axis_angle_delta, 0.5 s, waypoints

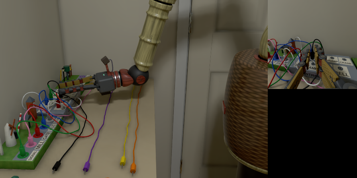R 769 73 84, 91 40 -11, 41 -91 0, 13. Base. Camera 343 902 433, 19 -91 -36, -98 -20 -1

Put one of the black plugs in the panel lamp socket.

position: -0.2 -0.3 -0.2; gripper: 0.0
base: 0.0 0.0 0.0
